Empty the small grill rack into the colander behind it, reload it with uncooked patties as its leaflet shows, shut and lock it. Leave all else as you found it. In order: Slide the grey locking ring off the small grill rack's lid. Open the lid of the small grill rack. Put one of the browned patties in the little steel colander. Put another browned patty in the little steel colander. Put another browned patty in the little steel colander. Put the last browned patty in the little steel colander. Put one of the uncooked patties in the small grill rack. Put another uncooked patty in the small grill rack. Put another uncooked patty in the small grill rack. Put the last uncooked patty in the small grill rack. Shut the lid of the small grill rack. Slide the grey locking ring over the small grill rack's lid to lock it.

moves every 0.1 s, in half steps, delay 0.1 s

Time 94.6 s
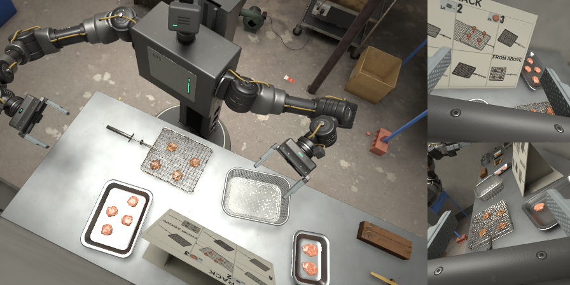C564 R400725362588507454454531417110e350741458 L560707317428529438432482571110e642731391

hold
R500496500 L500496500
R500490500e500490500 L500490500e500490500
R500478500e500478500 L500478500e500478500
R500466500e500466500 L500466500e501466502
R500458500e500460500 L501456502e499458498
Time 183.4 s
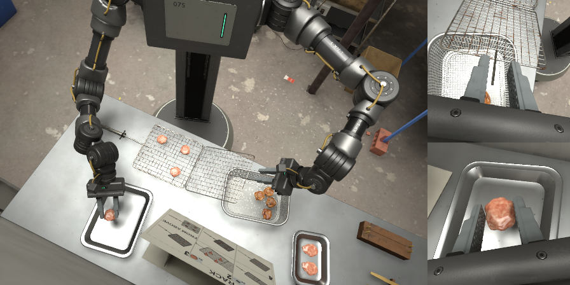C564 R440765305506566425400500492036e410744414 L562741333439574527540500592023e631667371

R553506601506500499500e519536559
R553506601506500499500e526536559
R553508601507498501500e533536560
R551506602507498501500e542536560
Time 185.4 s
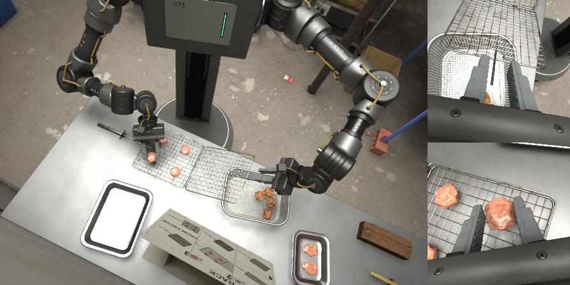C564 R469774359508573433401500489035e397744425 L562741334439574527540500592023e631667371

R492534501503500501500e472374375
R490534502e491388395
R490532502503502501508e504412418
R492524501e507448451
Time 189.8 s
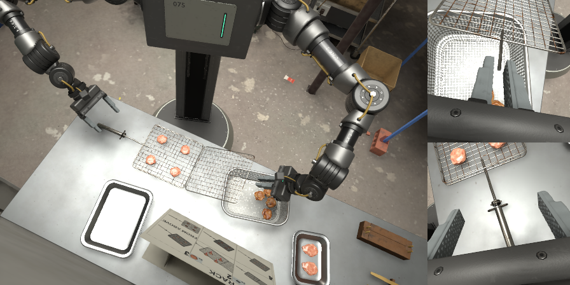C564 R428757390560571464449500414098e350681457 L565755332439575527540500592013e628674369

R471492524499480498500
hold
hold
hold
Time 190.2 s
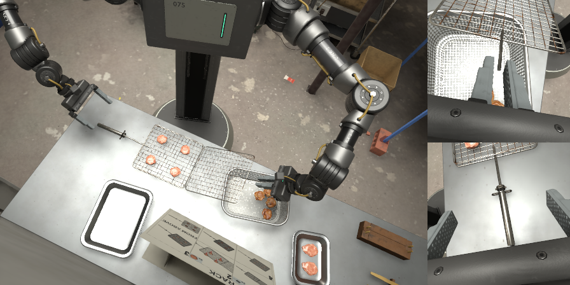C564 R423756394565570471460499408110e350675461 L565755332439575527540500592013e628674369

hold
L500500500500500500497
L500500500500500500496
hold
hold
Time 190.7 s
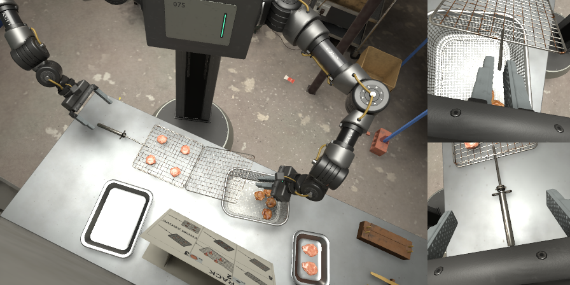C564 R423756394565570471460500408110e350675461 L565755332439575527540500592009e628674369

L500500500500500500497
hold
hold
hold
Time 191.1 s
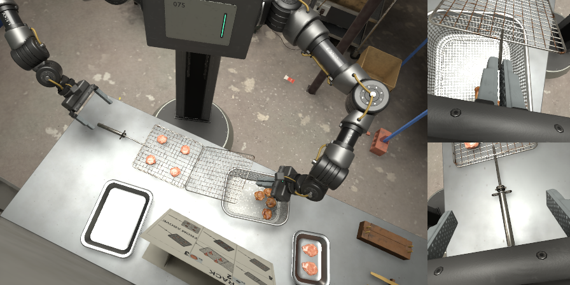C564 R423756394565570471460500408110e350675461 L565755332439575527540500592004e628674369

L480460509501500502500
L458420518501500502496
L438398527499500503497
L431404532502500504500
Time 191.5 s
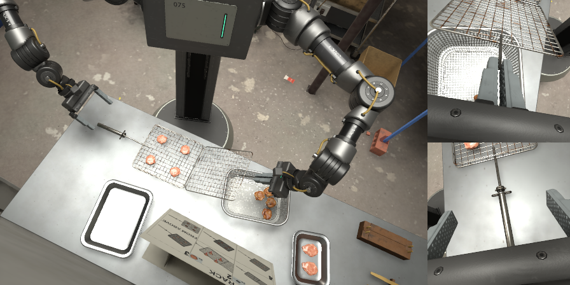C564 R423756394565571471460500408110e350675461 L560746334439574527540500592004e630671370

L424410535502500504509
R500500500 L417420536502500506500
L412430538
L406438541502500504500
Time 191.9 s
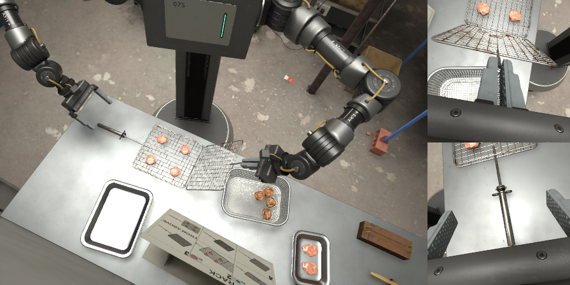C564 R423756394565570471460500408110e350675461 L545729341437573527540500592005e630665371

L401446543502500504500
L399454544502500504500
L395464545
L392474547502500504500
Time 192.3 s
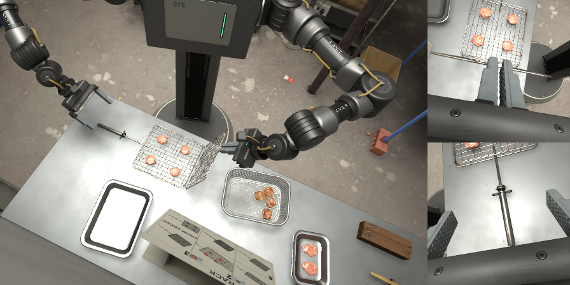C564 R423756394565570471460500408110e350675461 L526719349436572528540500592005e625664367

L390484548502500504500e437502464
L392494547502500504509
L392504547502500504500
L393514549
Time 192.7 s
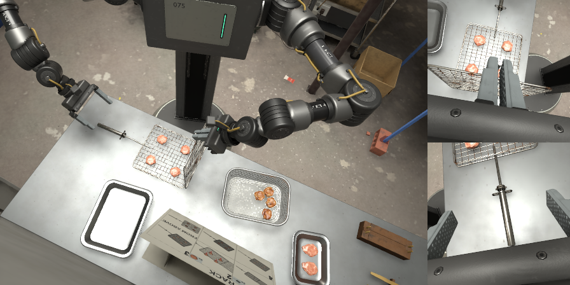C564 R423756394565571471460500408110e350676461 L504717358435571528540500592005e612664360

L394526546502500504500
L397534545502500504500
L401546543502500504500
L403554542502500504500
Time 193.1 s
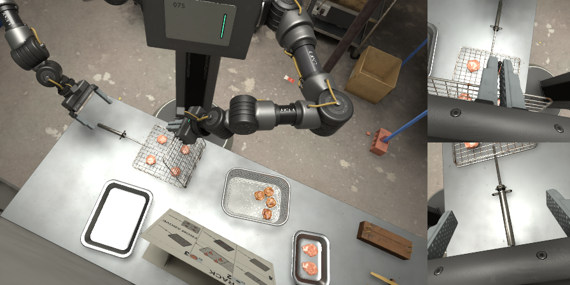C564 R423756394565571471460500408110e350676461 L486721366434569529540500592005e595670354

L408564540502500504500
L414572537
L421582534500500504500
L428588531
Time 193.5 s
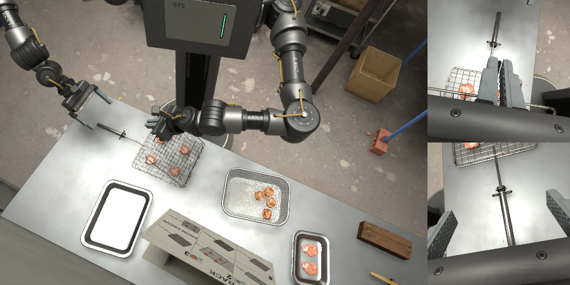C564 R423756394565571471460500408110e350676461 L466735375433568530540499592005e577680352

L438596527e438568518
L445602524501500502500e442568523
L454608520e453572527
L463612516501500502500e459576531
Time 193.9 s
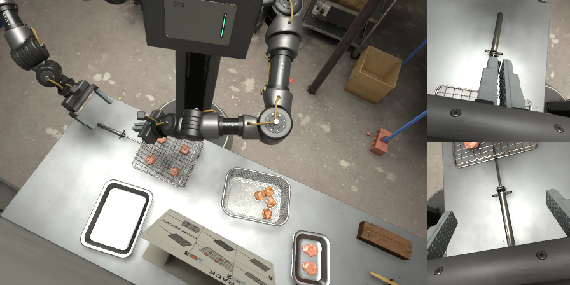C564 R423756394565570471460500408110e350675461 L453753381431566531540500592005e563694356

L472618512499500503500e469576535
L483614507e474570535
L493590503499498503500e484554529
L500558500
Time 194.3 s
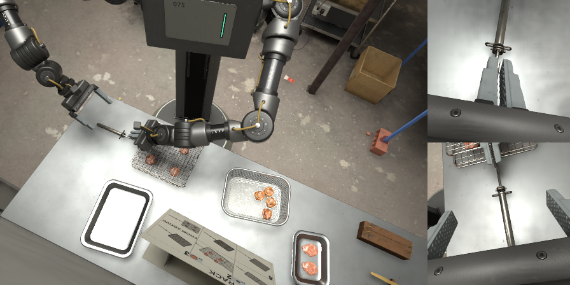C564 R423756394565571471460500408110e350675461 L447775383430565531540500592005e556708362

L502528499500500500500
hold
hold
hold
hold
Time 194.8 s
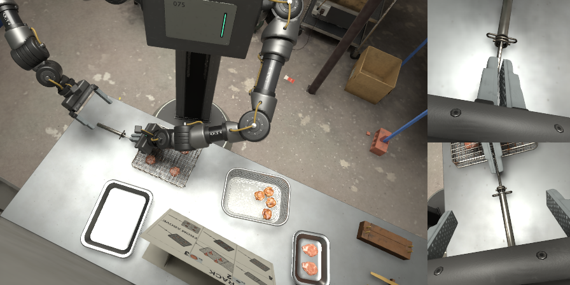C564 R423756394565570471460500408110e350675461 L447780383430564530540500592005e555712365

hold
L502500499500500500531
hold
hold
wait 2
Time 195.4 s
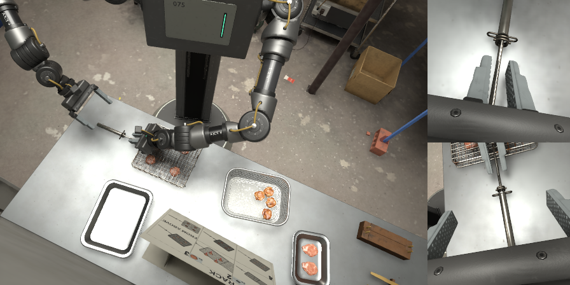C564 R423756394565570471460500408110e350675461 L448780383430564530540500592026e555712365

hold
L496500502
L483502507498500496500
L467504514497500493500
